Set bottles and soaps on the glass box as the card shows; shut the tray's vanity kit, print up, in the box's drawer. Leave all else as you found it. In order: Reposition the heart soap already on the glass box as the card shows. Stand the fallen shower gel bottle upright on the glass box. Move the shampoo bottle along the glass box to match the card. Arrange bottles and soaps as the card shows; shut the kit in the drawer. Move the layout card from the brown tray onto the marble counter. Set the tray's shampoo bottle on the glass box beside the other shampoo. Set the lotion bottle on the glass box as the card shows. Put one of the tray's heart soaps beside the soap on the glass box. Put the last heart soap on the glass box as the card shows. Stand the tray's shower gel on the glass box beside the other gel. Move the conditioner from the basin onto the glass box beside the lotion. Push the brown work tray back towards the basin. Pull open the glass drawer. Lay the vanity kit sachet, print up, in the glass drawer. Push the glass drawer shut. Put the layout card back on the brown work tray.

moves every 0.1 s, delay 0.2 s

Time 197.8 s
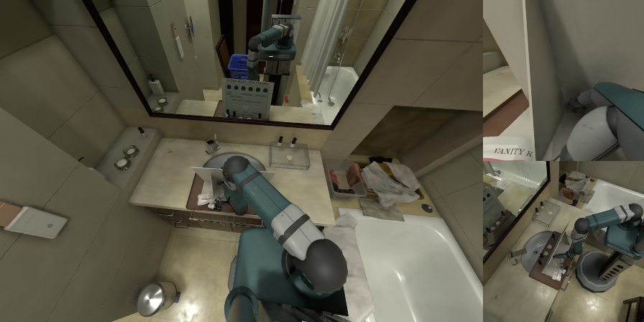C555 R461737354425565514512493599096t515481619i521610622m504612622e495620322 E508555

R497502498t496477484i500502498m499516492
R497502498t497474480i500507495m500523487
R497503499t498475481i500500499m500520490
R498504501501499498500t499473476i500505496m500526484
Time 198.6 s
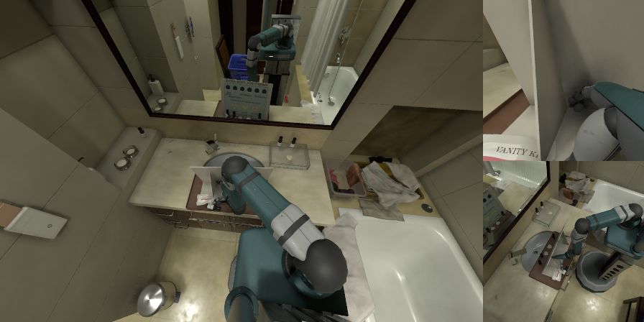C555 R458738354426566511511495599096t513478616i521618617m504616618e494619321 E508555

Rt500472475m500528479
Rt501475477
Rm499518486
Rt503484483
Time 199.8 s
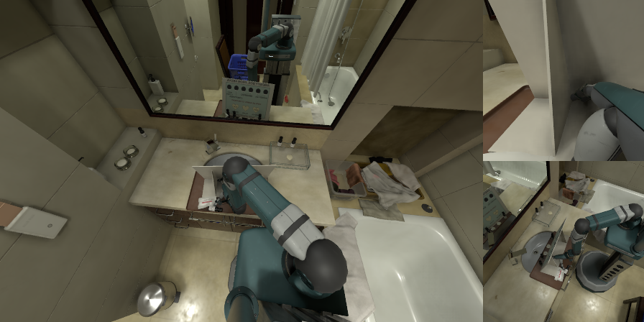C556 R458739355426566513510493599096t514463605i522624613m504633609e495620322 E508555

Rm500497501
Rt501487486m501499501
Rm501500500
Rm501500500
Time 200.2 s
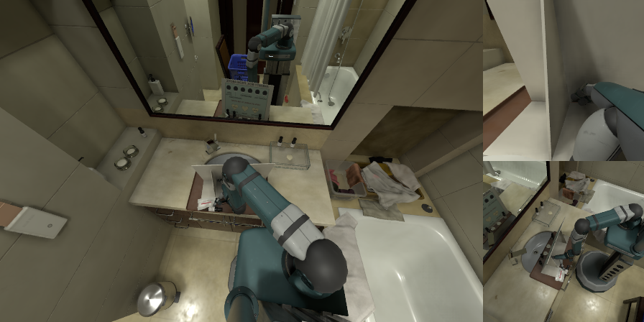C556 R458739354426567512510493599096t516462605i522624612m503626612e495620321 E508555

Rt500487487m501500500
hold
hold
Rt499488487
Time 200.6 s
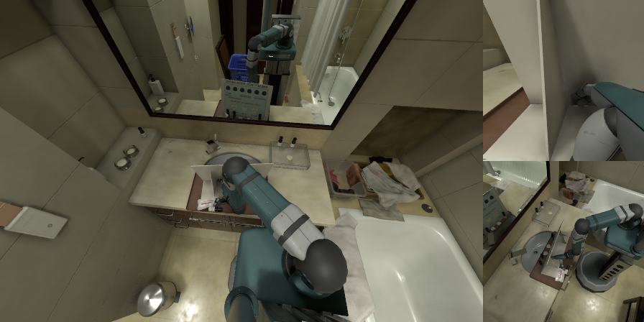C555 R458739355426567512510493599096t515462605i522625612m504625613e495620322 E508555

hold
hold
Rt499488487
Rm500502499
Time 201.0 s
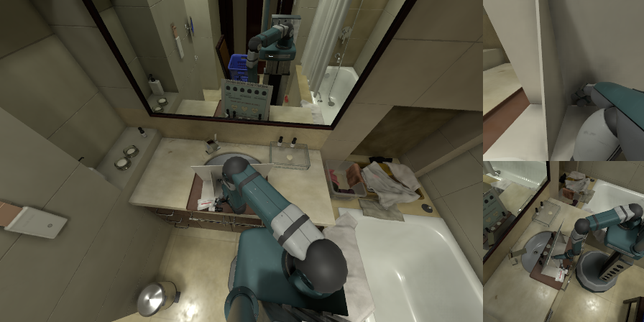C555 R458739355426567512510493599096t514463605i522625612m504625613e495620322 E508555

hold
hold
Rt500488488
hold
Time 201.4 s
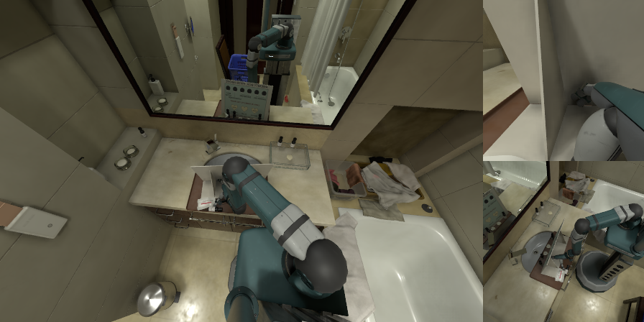C555 R459739355426567512510493599096t513463604i522625612m504625613e495620322 E508555

hold
Rt501488488
hold
hold
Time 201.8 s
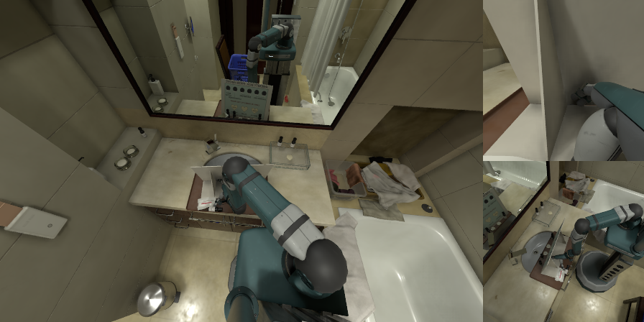C555 R458739355426567512510493599096t513463605i522625612m504625613e495620322 E508555

hold
Rm500499500
hold
hold
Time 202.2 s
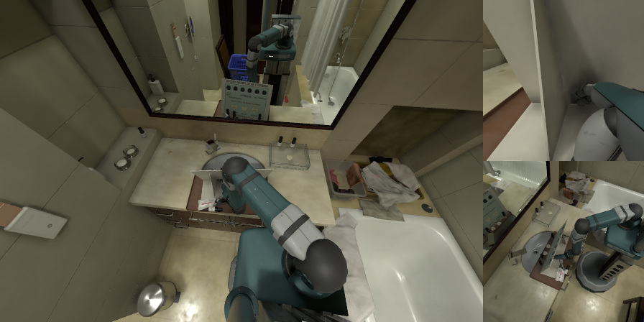C556 R458739354426567512510493599096t513463605i522625612m504626612e494620321 E508555

hold
Rt501489488
Rt501489489
hold
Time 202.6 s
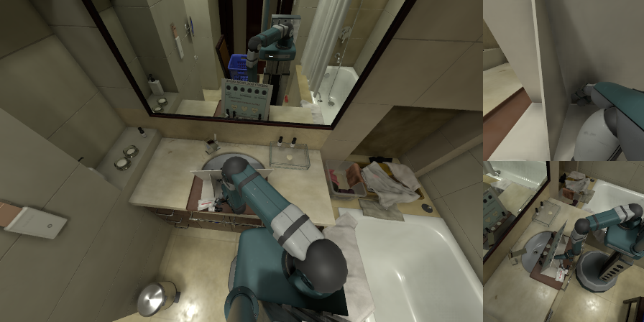C556 R458739354426567512510493599096t513463605i522625612m504625613e494620321 E508555

Rt502489489
hold
hold
Rt502491492i500499501m500499501
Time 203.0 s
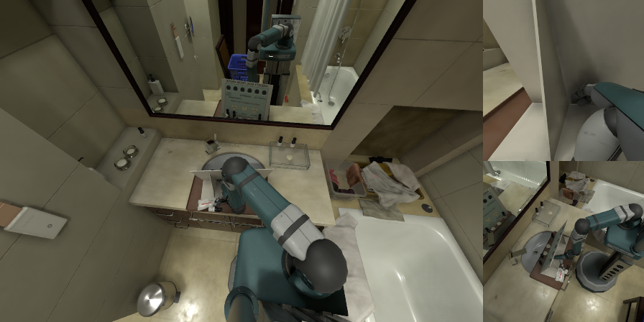C556 R458739354426567512510493599096t513463605i522625612m504625613e494620321 E508555

Rt501501503
R503500501499501499500t501504505i500497502m500498502
R503500500t500505506m500498502
R502500500499500499500t500505504i500497502m500497502
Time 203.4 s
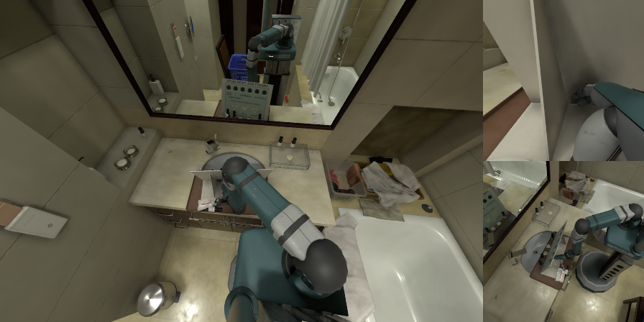C555 R458739354427567512510493599096t515463606i522624612m504624613e495620322 E508555

R502500500499500499500t500506504
R502500500498500499500t500505504i500498502m500497502
Rt500504503
R501499500498500499500t500503502i500498502m500498502
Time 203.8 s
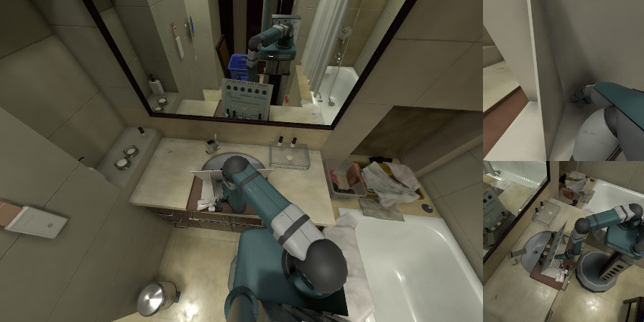C555 R459739354428568511510495599096t515469612i521621614m504622615e495619322 E508555

R501499500t500503502
R501500500499500499500t500501500i500497501m500499500
R502500499t500511505i500490504m500494502
R501499499499500500500t500503502i500498502m500497502
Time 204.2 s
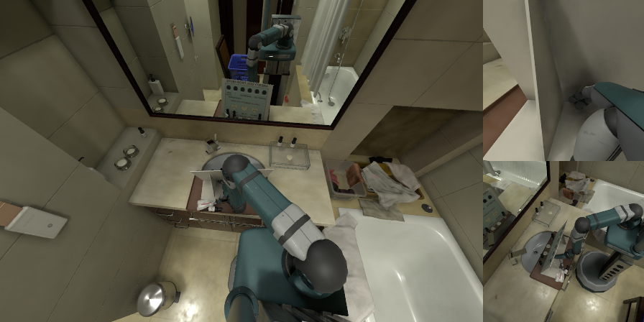C555 R460739354429569510511497599096t515474615i521619616m504619617e495617322 E508555

R501499500t500504502i500498501m500499500
R501499500t500510504i500494502m500497501
R502499500500500500500t500499500i499500500m500499501
Rt500502501i500499501m500500501
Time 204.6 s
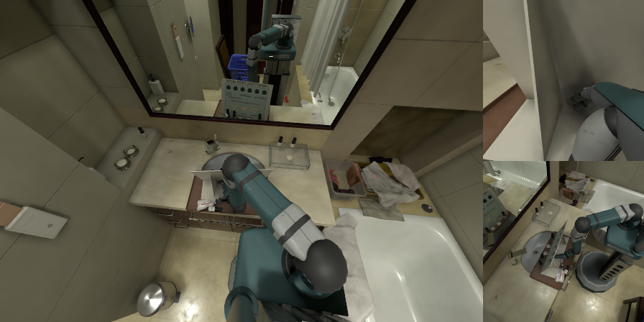C555 R460739354429570509511498599096t515481618i521613619m504616618e495617322 E508555

Rt500508502i500494502m500497501
R500500499t500497498i500502499m500500501
Rt500495498
Rm500502500
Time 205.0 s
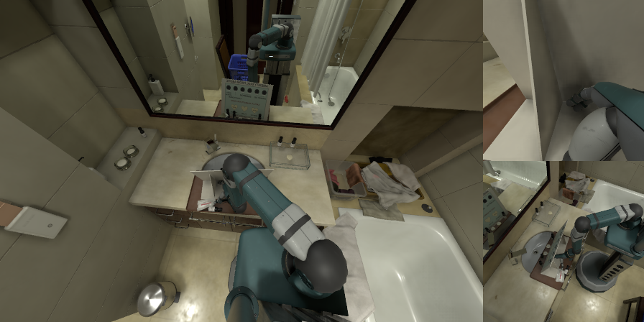C555 R461739354429570509511498599096t515486620i521609621m504614620e495617322 E508555

hold
hold
hold
hold
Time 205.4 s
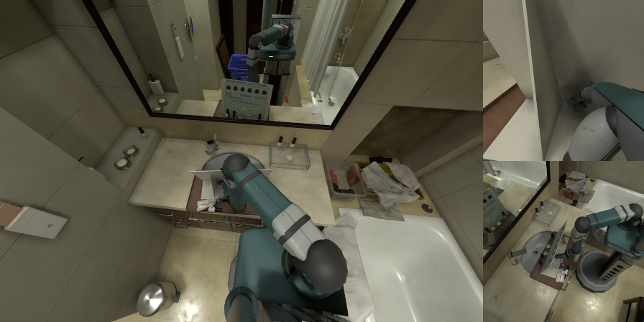C555 R461739354429570509511498599096t515479618i521614619m504615620e495617322 E508555

hold
hold
hold
hold
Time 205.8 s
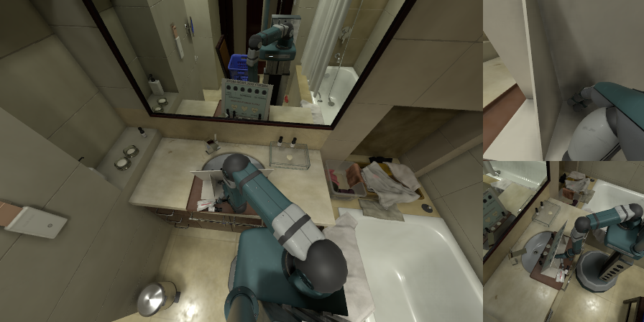C555 R461739354429570509511498599096t515479618i521615619m504615620e495617322 E508555

hold
hold
hold
hold
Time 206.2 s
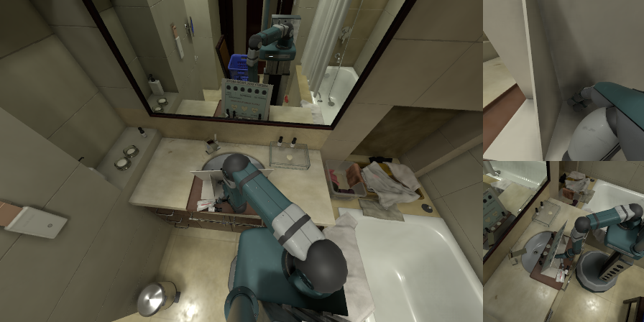C555 R461739354429570509511498599096t515479618i521615619m504615620e495617322 E508555

hold
hold
R500497497t500505503i500496503m500494504
R501493493500499500500t500511506i500490506m500488505
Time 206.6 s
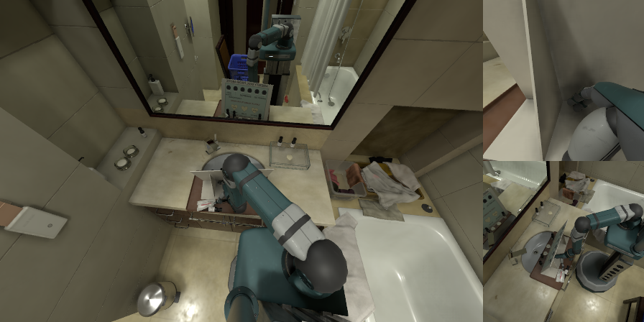C555 R461739354429570509511498599096t515479618i521615619m504615620e495617322 E508555

R503487491i500489506m500488505
R505482490500499499500t500512504i500487504m500488502
R506478489500498496500t500512502i500489502m500488501
R507475486500495492500i500489501m500488500
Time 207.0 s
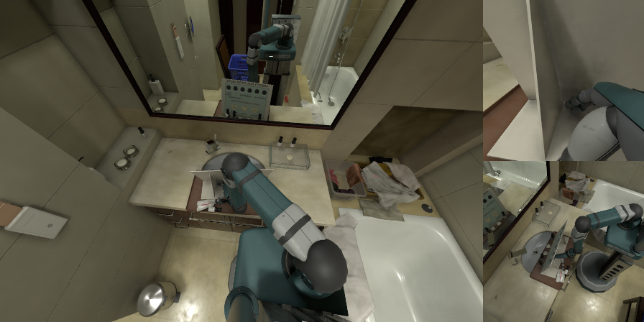C555 R462735351429570509510498599096t515488623i521605624m504604625e495611322 E508555

R508470480500491487500t500504500i500495500m500495500
R508466476500488484500t500504500i500496500m500496500
R508466475499487483500t500504500i500497500
R507469477499487484500t499500500i501500500m500499500
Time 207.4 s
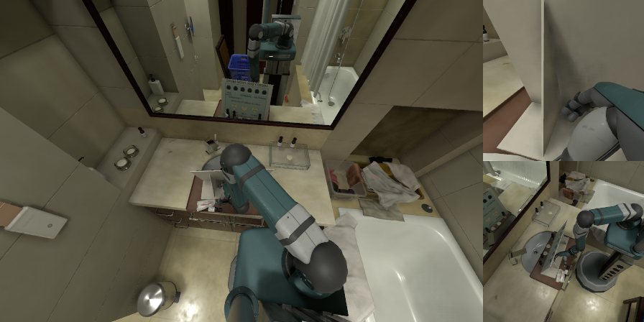C555 R465724344439579503500497600080t515498625i521594626m504593625e495594319 E508555

R505477482499490488500t500508501i500495501m500497500
R503484488499493492500t500502500i500499500m500499500
R501492494t500509500i500495500m500497499
Rt501516500i500490500m500495500
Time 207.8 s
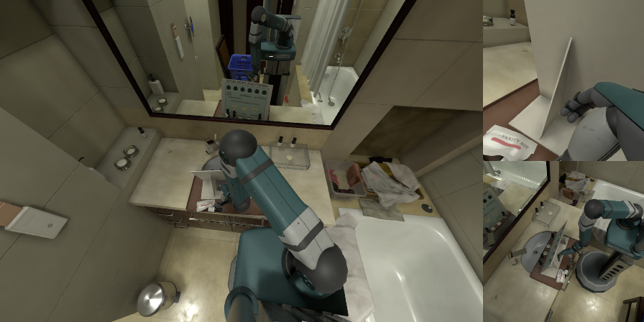C555 R469712335457590494484499599072t515503625i521591626m504590625e498578313 E508555

Rt500498500i500501500m500501500
hold
hold
Rt500495499
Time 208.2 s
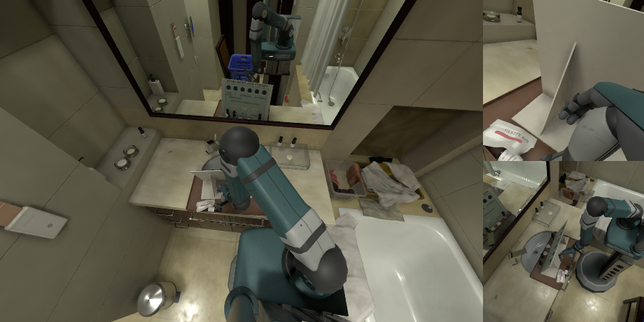C555 R469711334458591492482500598061t516511625i521586626m504588625e498577312 E508555

Ri500502499
Rt500496500i499505500m500488497
Rt500491500i497510500m500469485
Rt500487499i495512499m501456462
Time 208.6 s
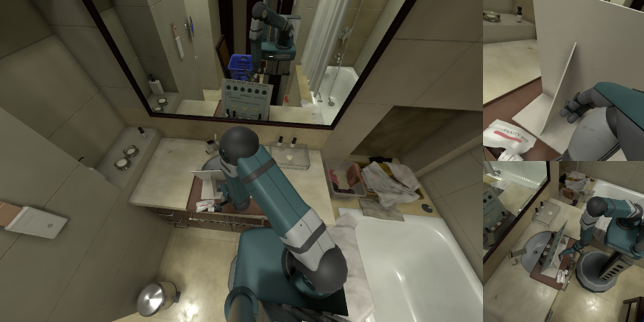C555 R469711334458591492482500598072t515503624i521591625m504590625e498577312 E508555

Rt500488498i495510498m502467456
Rm502483468
hold
Rm500499493
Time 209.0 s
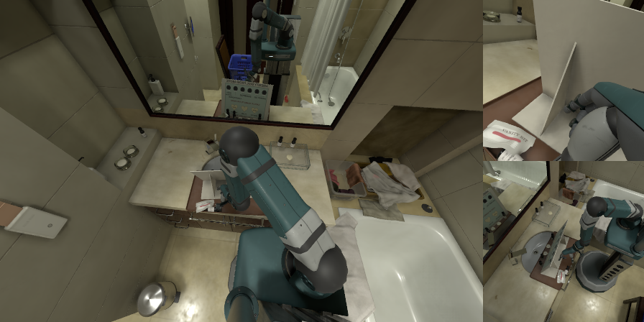C555 R469711334458591492482500598070t515490624i516605624m506546585e498577312 E508555

hold
hold
hold
hold
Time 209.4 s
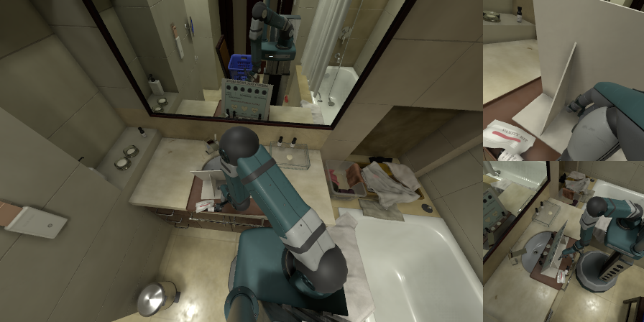C555 R469711334458591492482500598071t515488623i515605624m506544575e498577312 E508555

hold
hold
hold
hold
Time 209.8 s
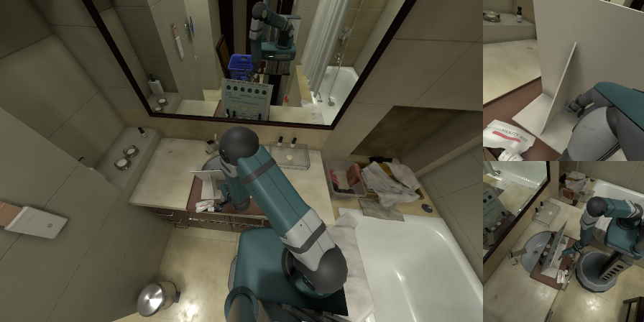C555 R469711334458591492482500598071t515488623i515605624m506544574e498577312 E508555

hold
hold
hold
hold
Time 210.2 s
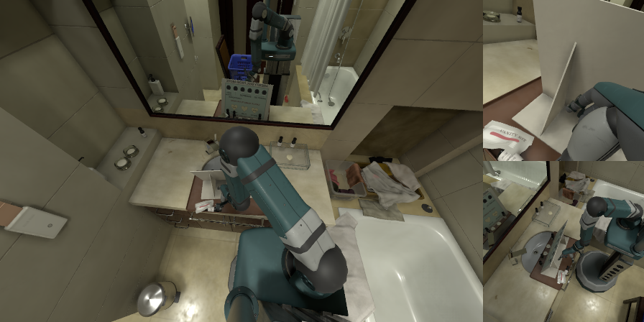C555 R469711334458591492482500598071t515488623i515605624m506544574e498577312 E508555

hold
hold
hold
hold
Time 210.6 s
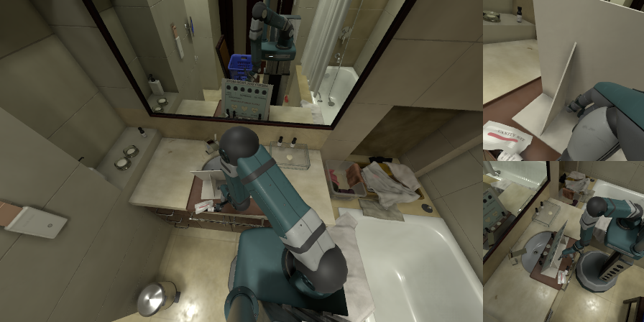C555 R469711334458591492482500598071t515488623i515605624m506544574e498577312 E508555

hold
hold
hold
hold
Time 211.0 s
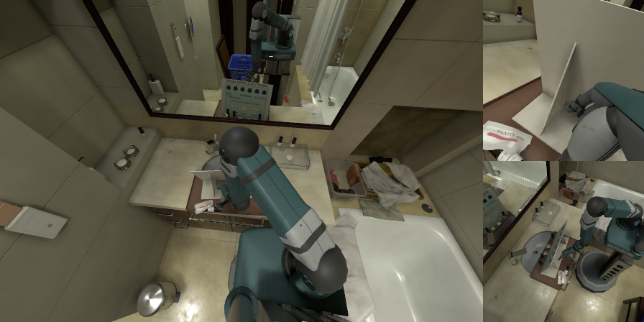C555 R469711334458591492482500598071t515488623i515605624m506544574e498577312 E508555

hold
hold
hold
hold
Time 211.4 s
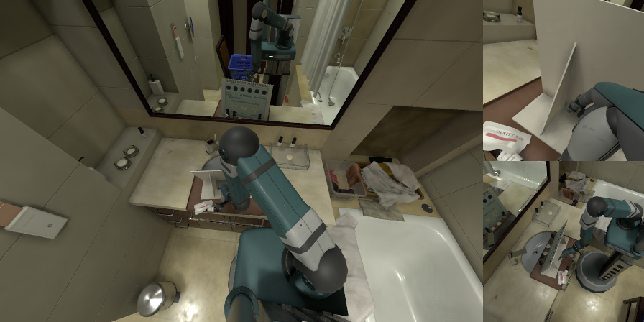C555 R469711334458591492482500598071t515488623i515605624m506544574e498577312 E508555

hold
hold
hold
hold
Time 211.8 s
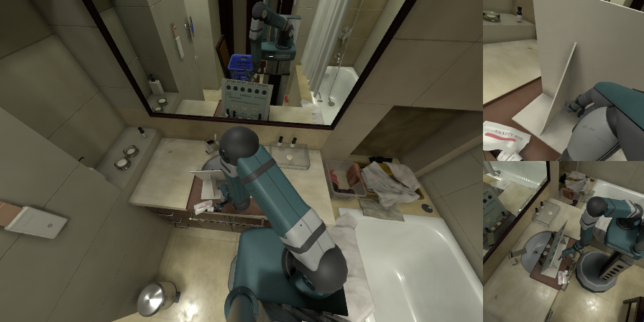C555 R469711334458591492482500598071t515488623i515605624m506544574e498577312 E508555

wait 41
R500492498499499498500t500515502i500491502
R500482496497498496500t500517502i500488502
R499470493494496493500t500515501i500487501
R499461491492495490500t500510500
R500454491491495489500t500510500
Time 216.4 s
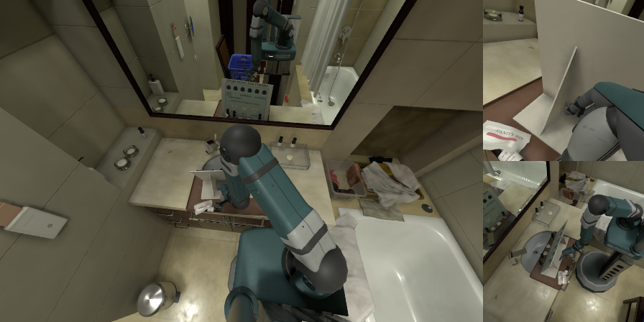C555 R469706333462592489480504598052t515501625i515593627m506544574e501568308 E508555

R501450492491495489500t500513500i500495499
R503447494492495490500t500511500i500490500
R504447496493495490500t500509500i500490500
R507448501495496492500t500502500i500490500
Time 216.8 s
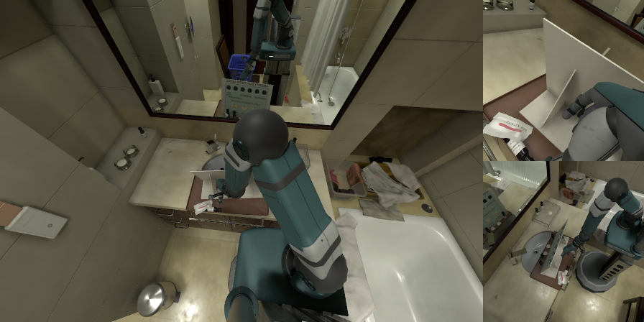C555 R470684329479594474475521595034t515516625i515585626m506544574e513547292 E508555

R510449507497498495500t500501500i500495500
R516454516501502499500t500501500i500495500
R520461524506504502500t500504499i500495499
R524474532512506507500t501513497i501486497m500500497
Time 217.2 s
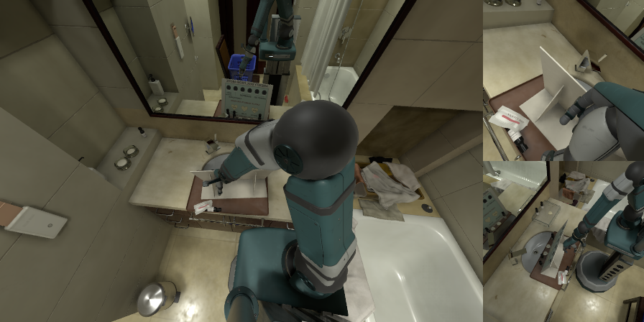C555 R474665330487594470474526593026t515519625i515577626m506544574e526536279 E508555

R526486537517508509500t500501500i500499500m501500500
R525496537519509510500m500500501
R521503534518508510500i499506501
R516505526514506507500
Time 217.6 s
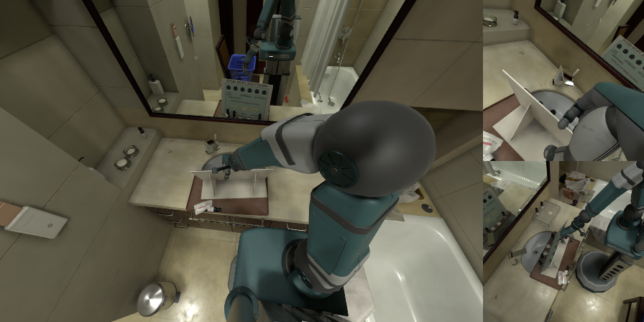C555 R484655346474596493483502599019t515523624i516571625m507544574e533534277 E508555

R512504517510504505500
R507503509
R504501503502501501500
hold
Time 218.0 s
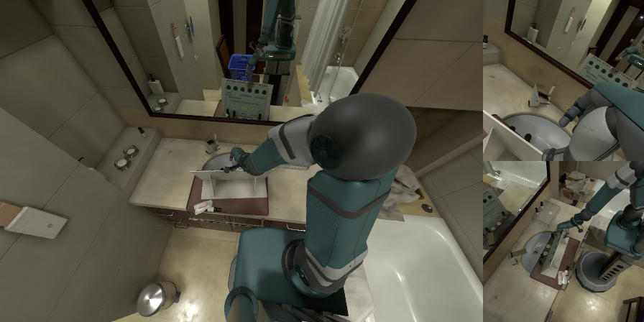C555 R489657354466594509490487599022t515521625i515573625m506544574e532536282 E508555

hold
R497500493500498499500t500494500i500505500
R494500485499495497500t500482500i500517500
R489501476499490494500t500474500i500525500
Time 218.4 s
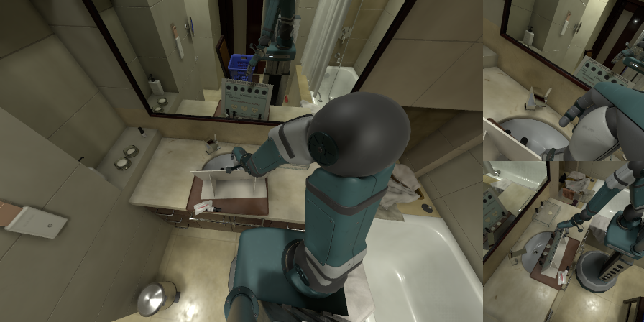C555 R489657354466594510490486599022t515521625i515574625m506544574e532536282 E508555

R483503469499486492500
R478511466499482490500
R474520468499480489500
R472527474500479488500
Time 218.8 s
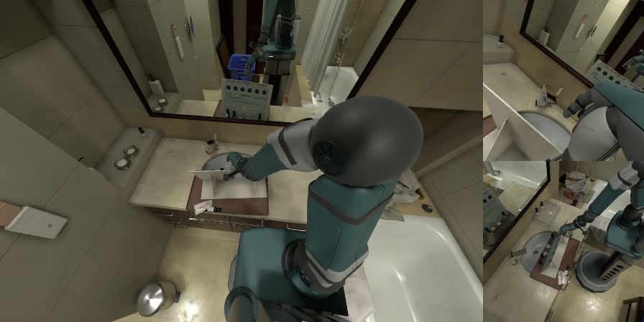C555 R484658344474597504473489596060t515496625i515598625m506544574e531535278 E508555

R471532479501479488500
R471538483501479488500
R471541487501479488500
R472543491502480489500
